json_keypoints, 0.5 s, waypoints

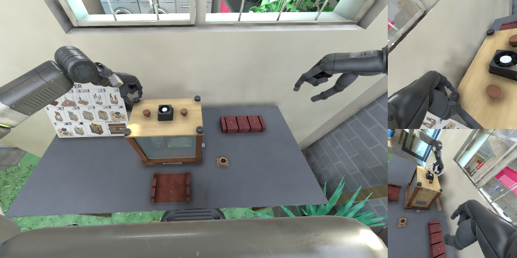R 379 -343 401, 13 18 -98, 57 79 22, 25, tips 14 19 124, 15 74 125, 6 43 74, -10 40 66, -21 39 60. L 507 222 276, 0 0 -100, -87 50 0, 21, tips 15 -22 125, 15 -72 126, 7 -44 74, -10 -40 66, -21 -39 60. Base. Head -2 54. Camera 72 -3 670, 57 -2 -82, -3 -100 0
{"right": {"points": [364.2, -364.0, 518.2, 366.7, -360.5, 396.2, 392.2, -325.3, 405.9], "thumb": [14.5, 19.1, 124.4], "index": [15.3, 74.2, 125.1], "middle": [5.8, 43.1, 73.6], "ring": [-9.8, 40.3, 66.0], "little": [-21.0, 39.2, 59.8]}, "left": {"points": [507.2, 222.1, 395.5, 489.3, 232.0, 275.6, 524.6, 211.8, 275.5], "thumb": [15.2, -22.1, 124.6], "index": [15.1, -71.8, 125.6], "middle": [6.6, -43.8, 73.8], "ring": [-9.8, -40.1, 66.1], "little": [-21.3, -39.3, 59.7]}, "base": [0.0, 0.0, 0.000], "head": [-0.034, 0.941]}

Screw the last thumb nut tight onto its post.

{"right": {"points": [364.6, -364.0, 518.0, 367.2, -360.4, 396.1, 392.5, -325.3, 405.7], "thumb": [14.7, 18.3, 124.3], "index": [15.4, 74.3, 125.6], "middle": [5.8, 43.2, 73.9], "little": [-21.6, 39.3, 59.4]}, "left": {"points": [508.5, 222.5, 395.3, 491.2, 232.1, 275.3, 525.4, 212.5, 275.3], "thumb": [15.3, -23.3, 124.1], "index": [15.2, -69.3, 125.6], "middle": [6.5, -43.8, 74.5], "ring": [-9.8, -40.1, 66.4], "little": [-21.1, -39.3, 59.9]}, "head": [-0.035, 0.941]}
